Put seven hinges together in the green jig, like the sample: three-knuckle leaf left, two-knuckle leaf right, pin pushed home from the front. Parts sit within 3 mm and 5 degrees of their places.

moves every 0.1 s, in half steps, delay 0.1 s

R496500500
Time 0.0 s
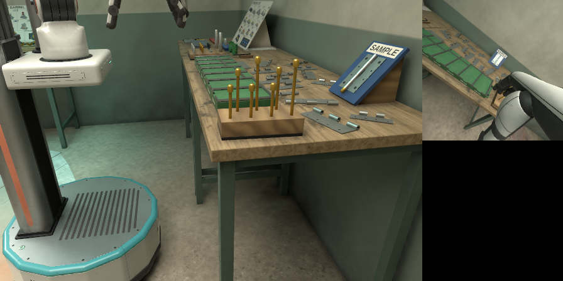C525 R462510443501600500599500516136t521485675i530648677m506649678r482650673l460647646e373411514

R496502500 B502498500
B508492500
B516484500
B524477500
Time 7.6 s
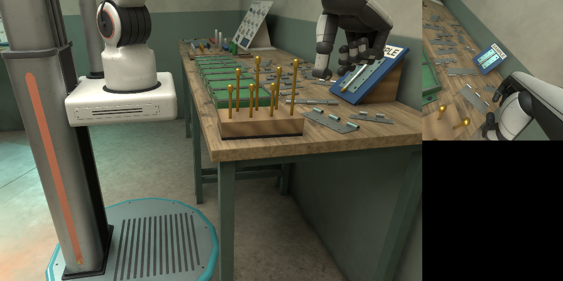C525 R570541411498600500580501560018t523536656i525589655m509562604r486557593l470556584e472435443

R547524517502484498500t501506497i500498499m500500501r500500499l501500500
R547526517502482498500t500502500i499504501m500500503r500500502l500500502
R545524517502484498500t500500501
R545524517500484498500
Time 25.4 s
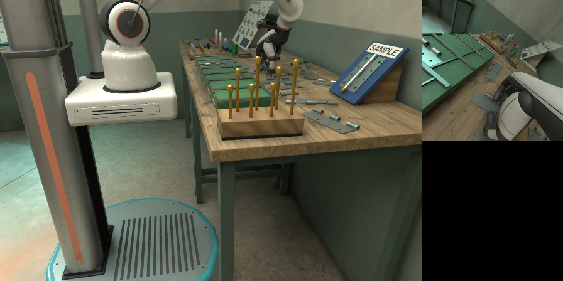C525 R557573570498600499474500597013t524542655i524592657m509562605r486557594l470555584e495450497

Rt500498499i500499500
Rt501503498i501495498m500500498r500500498l500501499
Rt501509496i501492496m500499495r500500496l501500496
Rt501513496i502488495r500500496l501501496
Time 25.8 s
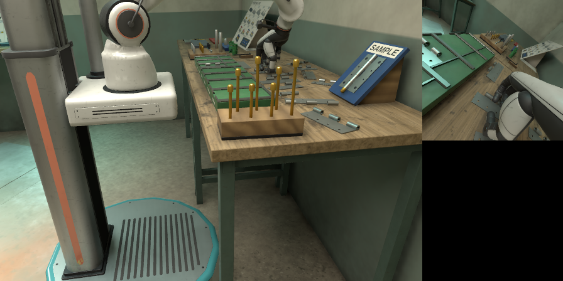C525 R557573570498600499474500597014t524541654i525591656m509562604r486557593l470556584e495450497

Rm500500495r500500496l501501496
R498498498m500500495r500500496l501501496
R498494498r500501496
R498486498m500500496r500501496l500501497
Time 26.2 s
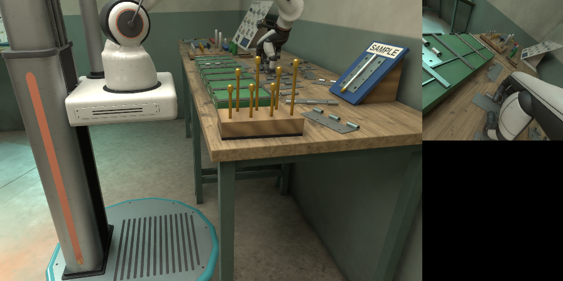C525 R557572570498600499474500597013t524542655i524591657m509561597r486557587l470557578e495450497

R498478496m500500496r500501496l500501497
R496464494
R489450491m500501496r500501496l500501497
R473438478498502500500
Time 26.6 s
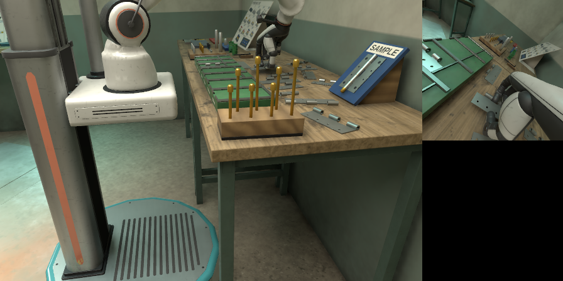C525 R557567569498600499474500597013t524542655i524591657m509561593r486558583l470558575e493448496

R452434463496504500500
R435444450494504498500m500502498r499502499l500501499
R424460440492504500500
R418474435492506500500
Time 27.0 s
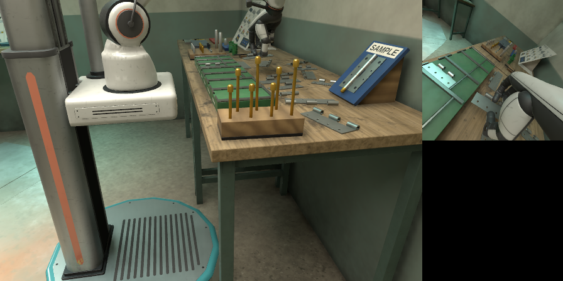C525 R546554561500600497477503597014t524542655i524591657m509563589r486560580l469559573e480438489

R416484431492506500500
R414492431492504500500
R414498431492504500500
R416500433492506502500
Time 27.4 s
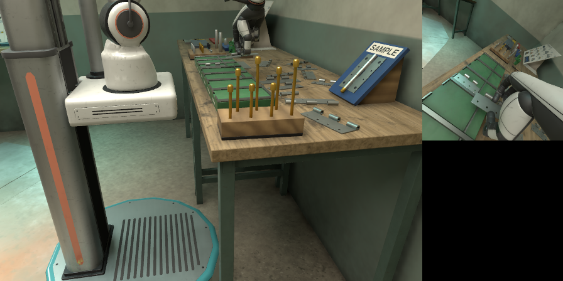C525 R528551547501600492481508598014t524542655i524591657m509564589r486560580l469559572e462428480

R418502435492506502500
R429512444492504500500
R441522453492502500500
R464530470494502502500
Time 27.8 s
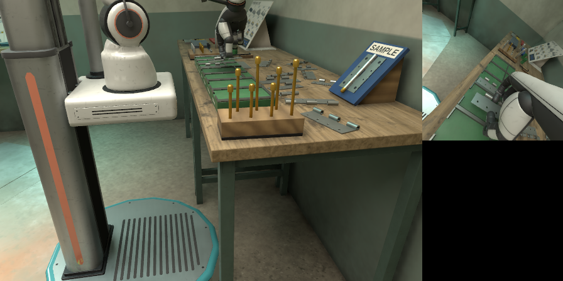C525 R511554533501599487486513598014t524542655i524591657m509564589r486560580l469559572e444425470

R485530485
R494520494
hold
hold
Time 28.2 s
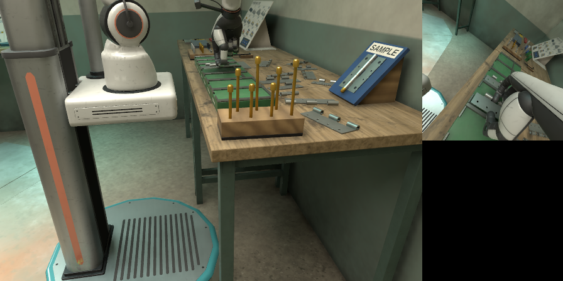C525 R509558531500599486486514598014t524542655i524591657m509564589r486560580l469559572e445425471

hold
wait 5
R500502498500500502500
R500506500498500506500
R502510500498500506500
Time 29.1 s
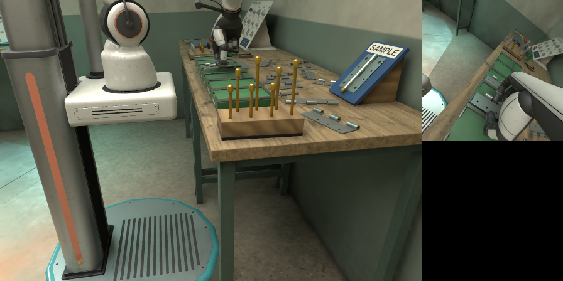C525 R509559531498599485486515598014t524542655i524591657m509564589r486560580l469559572e447425472

R500512500500500504500
R498512498
R498510496
R498510496
